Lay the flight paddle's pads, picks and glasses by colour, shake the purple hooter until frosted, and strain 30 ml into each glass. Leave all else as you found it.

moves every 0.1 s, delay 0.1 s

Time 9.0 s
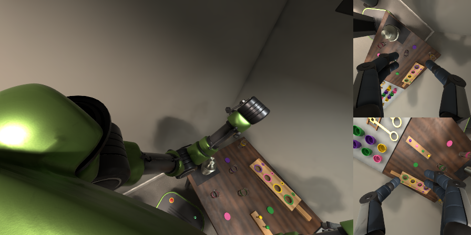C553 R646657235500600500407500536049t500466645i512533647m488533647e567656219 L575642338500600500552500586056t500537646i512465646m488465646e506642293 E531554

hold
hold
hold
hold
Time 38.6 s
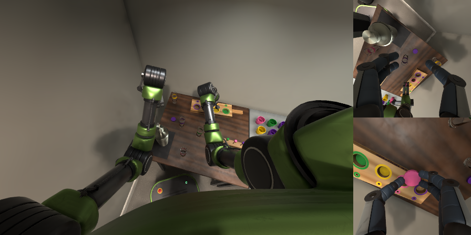C560 R557694384500600499410499457028t500476645i512522646m488521646e548651291 L476641360500600500473500596056t500537646i512465646m488465646e460640280 E485560

R504520529
R502511516
hold
hold
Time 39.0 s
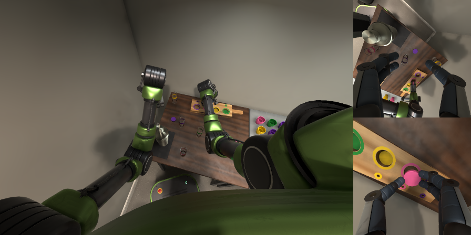C560 R559702396500600499410499457028t500476645i512522646m488521646e548646302 L476641360500600500473500596056t500537646i512465646m488465646e460640280 E485560

hold
hold
hold
R499507499
R500514499
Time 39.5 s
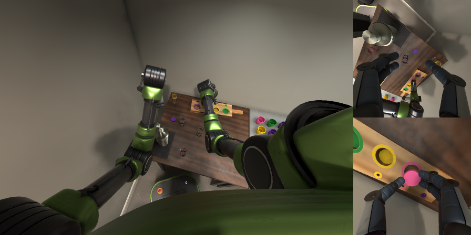C560 R559702397500600500410500457028t500476645i512522646m488521646e548646302 L476641360500600500473500596056t500537646i512465646m488465646e460640280 E485560

R500519499
R500518499t500506499i500495499m500495499
R500513499t500502500i500498500m500498500
Rt500499500i500501500m500501500
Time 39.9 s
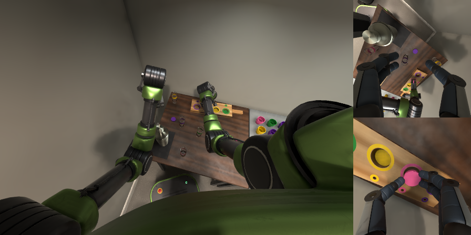C560 R559708397500600500410500457028t500476645i512522646m488521646e548646303 L476640360500600500473500596056t500537646i512465646m488465646e460640280 E485560

Rt500498500i500502500m500502500
Rt500497500i500503500m500504500
Rt500497500i500503500
hold
